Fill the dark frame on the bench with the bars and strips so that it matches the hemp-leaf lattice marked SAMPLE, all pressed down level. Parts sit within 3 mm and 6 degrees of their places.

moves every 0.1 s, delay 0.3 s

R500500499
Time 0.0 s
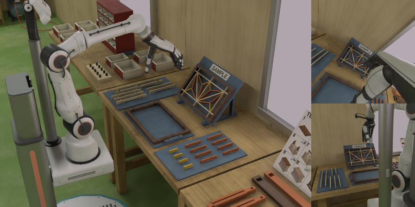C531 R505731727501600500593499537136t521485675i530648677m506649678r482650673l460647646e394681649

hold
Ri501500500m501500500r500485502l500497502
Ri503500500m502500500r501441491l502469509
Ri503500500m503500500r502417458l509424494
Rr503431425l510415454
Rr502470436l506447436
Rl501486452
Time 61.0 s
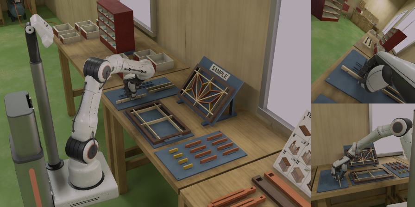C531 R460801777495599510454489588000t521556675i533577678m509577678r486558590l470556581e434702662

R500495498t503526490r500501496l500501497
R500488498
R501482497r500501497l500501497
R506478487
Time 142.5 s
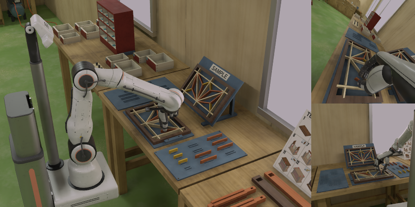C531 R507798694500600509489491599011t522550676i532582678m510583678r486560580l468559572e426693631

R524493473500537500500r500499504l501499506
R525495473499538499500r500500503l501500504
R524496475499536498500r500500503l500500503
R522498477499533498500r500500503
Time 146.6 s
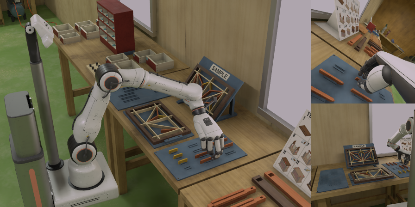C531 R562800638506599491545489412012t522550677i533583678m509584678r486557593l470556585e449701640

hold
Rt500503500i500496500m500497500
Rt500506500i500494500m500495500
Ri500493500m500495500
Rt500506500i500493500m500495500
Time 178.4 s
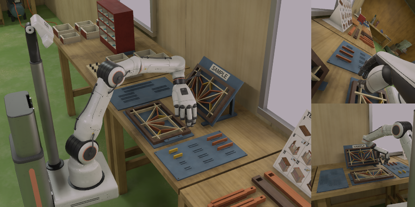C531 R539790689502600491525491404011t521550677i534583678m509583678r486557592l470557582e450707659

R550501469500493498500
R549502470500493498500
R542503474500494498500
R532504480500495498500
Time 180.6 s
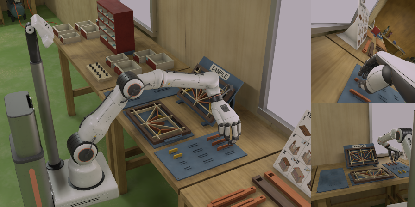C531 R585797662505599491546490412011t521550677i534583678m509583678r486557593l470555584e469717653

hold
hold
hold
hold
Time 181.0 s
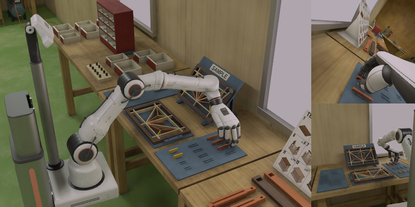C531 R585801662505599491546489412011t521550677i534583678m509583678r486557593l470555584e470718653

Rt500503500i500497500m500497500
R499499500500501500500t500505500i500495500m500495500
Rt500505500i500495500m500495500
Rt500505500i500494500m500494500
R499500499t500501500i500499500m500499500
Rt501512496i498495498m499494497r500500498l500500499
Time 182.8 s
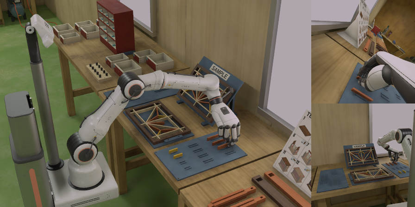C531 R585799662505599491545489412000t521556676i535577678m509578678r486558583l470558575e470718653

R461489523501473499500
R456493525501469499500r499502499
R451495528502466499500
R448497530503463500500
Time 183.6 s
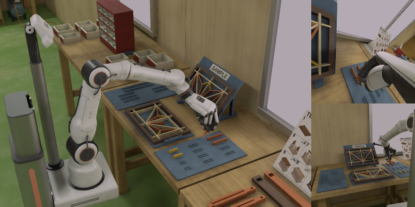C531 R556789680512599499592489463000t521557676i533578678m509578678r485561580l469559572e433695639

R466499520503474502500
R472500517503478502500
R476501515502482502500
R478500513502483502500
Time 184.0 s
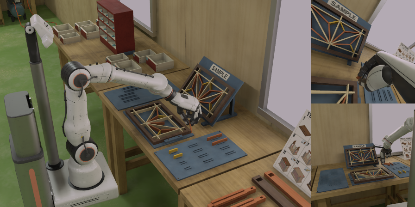C531 R536789693511599506598488513000t521557676i533578678m509578678r485561580l469559572e415693629

R478500513502483502500
R479501514502484501500
R478502515502483502500
R478502514502483502500
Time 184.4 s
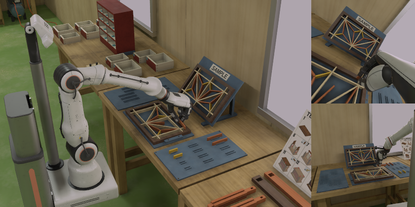C531 R524790700507599510590489542000t521557676i533578678m509578678r485561580l469559572e410693626

R481502512502485502500
R485503510502488502500
R490504507502492501500
R494504505501495501500
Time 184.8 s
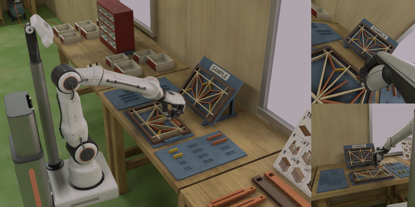C531 R515791706504599512577489563000t521557676i533578678m509578678r485561580l469559572e408693625

R496503503
R498502501501499501500
R499501499501499501500
R500500499
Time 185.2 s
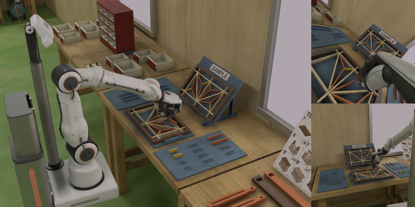C531 R510793709502599513568489572000t521557676i533578678m509578678r485561580l469559572e409693625

hold
hold
hold
hold
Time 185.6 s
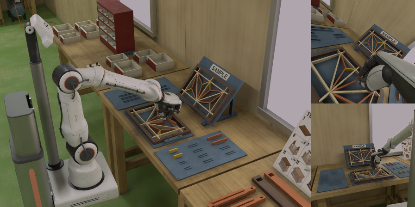C531 R509793710501599514567489573000t521557676i533578678m509578678r485561580l469559572e409693625

hold
R501504500499499500500
R501509500498497501500
R501508499
R502504498501500501500
R503502497
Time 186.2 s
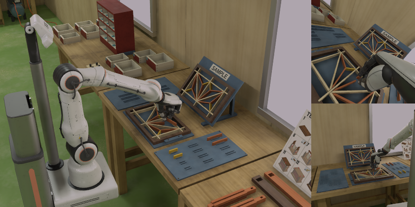C531 R509795710500599513566490574000t521557676i533578678m509578678r485561580l469559572e410693626

R504502496499500500500t503528488i497484493
R504501496499500499500
R503501496498500498500
R501503497497500497500
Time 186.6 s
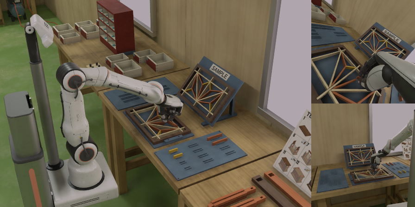C531 R510797709499599513566491575000t521557676i533578678m509578678r485561580l469559572e412693627

R499505500497500496500
R498506501497499496500
R498506501497499496500
hold
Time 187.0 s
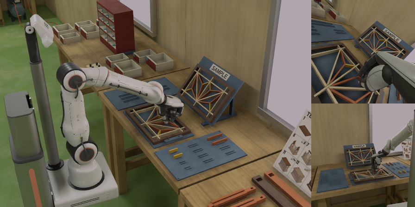C531 R511798708502600509565492575000t521556676i534577678m509577678r485561580l469559572e413693628

hold
hold
hold
Rt501515495i498492497m500492496
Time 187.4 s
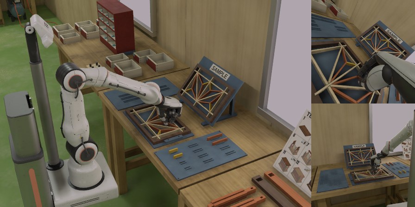C531 R511800708506600506565492576000t521556676i534577678m509577678r485561580l469559572e412693627

Rt501500500i500499500m500499500
Rt500499500i500501500m500501500
Rt500499500i500502500m499502500
Rt500499500i500502500m500503500
Rt500498500i500503500m500503500
Rt500497499i500503500m500505500
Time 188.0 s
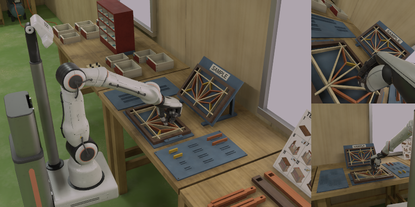C531 R511800708506600506564492576003t522554677i534578678m509578678r485561580l469559572e412693627

hold
Rt500499500m500505501
Rm500505501
Rm500505502r501500500l499500500
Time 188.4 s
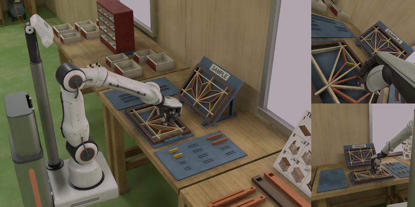C531 R511800708506600506564492576008t521552676i534582678m509580677r485561580l469559572e412693627

R500499500
R500494500m500505503
R500487500
R501483496500498500500r499500500l501500500
R501484490500494500500m500499500r499499502l501500503
R502487484500490500500m500498499r500497509l502498507
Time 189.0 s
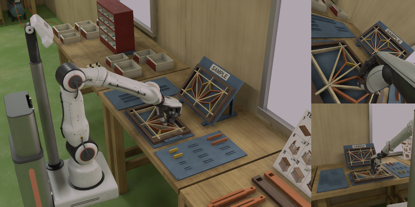C531 R511800708506600506564492576010t521551677i534583678m508582677r486561580l468559572e412693627

R503491478500487500500t500499500r500498506l502496506
R504494473500485501500m500498499r500496506l501498506
R504495469501482501500r500497505l500501504
R505496465501479501500l500501504
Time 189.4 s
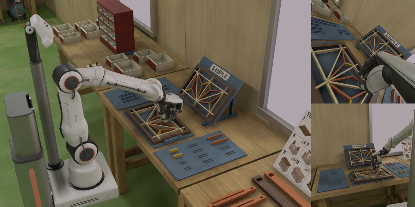C531 R511793705506600506558491581012t521551676i534583678m508585679r486560583l469558575e409693626

R506497461500477501500i499500500r500500503
R506499459500476501500r500501502l501499502
R506501455500474501500r500501502
R507502451499471502500
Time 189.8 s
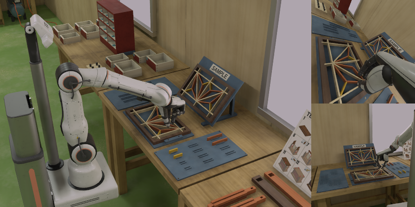C531 R513791692505599509534490594012t521550677i534583678m508583678r486556591l469557582e411693627

R507503450499470503500l500499501
R507504453499472503500
R506505460498477503500
R504506471498483502500
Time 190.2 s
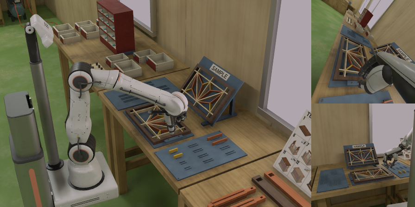C531 R515790673503599511494489599012t521550677i533583678m508583678r486556593l470556584e425693628

R503507480498488502500
R501507488498492502500
R501506494
R500503498
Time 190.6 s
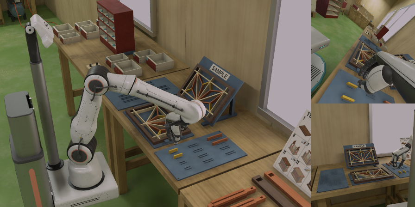C531 R518792657499599511463489592012t521550677i533583678m508583678r486557594l469555585e440697626

R499501499
hold
hold
hold
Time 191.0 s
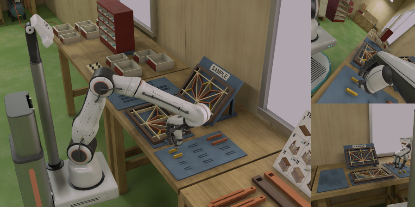C531 R518794653496599510454490588012t521550677i533583678m508583678r486557594l469555585e445698626

hold
hold
hold
R499500501
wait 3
R500505499500499500500
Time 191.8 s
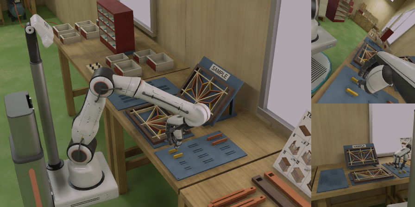C531 R518795653496599509455490588012t521550677i533583678m508583678r486557594l469555585e445698626

R500510499
R500512500
R499512500
R499510500
R499506500
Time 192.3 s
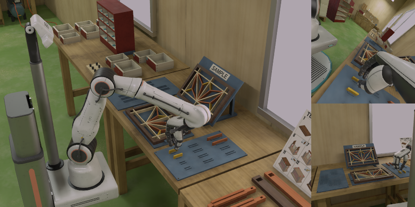C531 R518796653496600509454490588012t521550677i533583678m508583678r486557594l469555585e446699626

R499502500
hold
hold
Rt500502500i500497500m501497500
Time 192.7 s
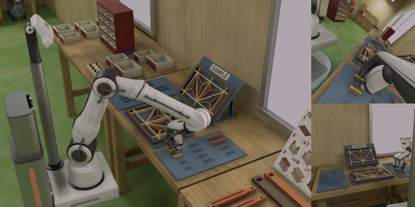C531 R518801653496599509454490588012t521550677i533583678m508583678r486557594l469555585e447699626

R500500499t500505500i500494500m501495500
Rm500495500
Rt500504500i500494500m500495500
Rt500501499i500498499m500499499
Rt501512496i499494497m499494497r500501498l501501498
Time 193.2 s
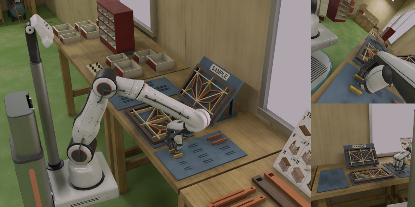C531 R518802653496599509454490588009t521551677i533581678m509581678r486557594l469555585e447699626

Rt502523491i497489495m499489494r500500496l501501496
Rt503530488i497485494m499485492r500500496
Rm499485492r500500496l501501496
Rr500500496l501501496
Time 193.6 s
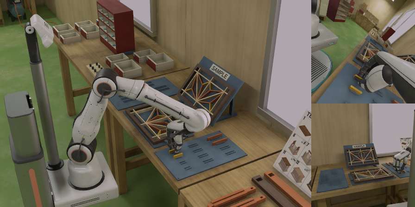C531 R518802653496599509454490588004t521553677i534577678m509578678r486557594l469555585e448699626

R499499499t503527489i496485494r500500496
R499498499r500501496l500501497
R499495499r499501496l500501497
R499488500
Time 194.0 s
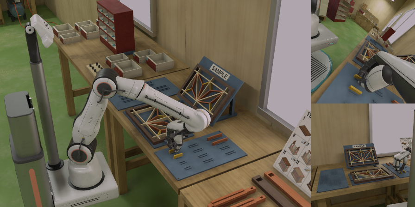C531 R518802653496599509454490588000t521556676i535577678m510578678r486557588l470557579e448699626

R499482501500501500500r499501497l500501497
R498480508501509500500
R496481516501518499500
R493485525500527498500t504527489r500502498l500501499
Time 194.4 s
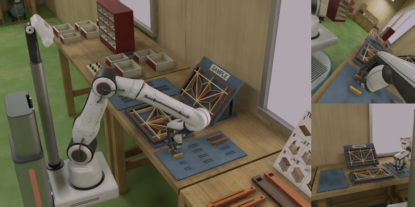C531 R518801653496599509454490588000t521556676i534577678m510578678r486557583l470558575e447699626

R492491532500534497500
R492494534501537497500
R492495533501537496500r500502499
R492497530501533496500
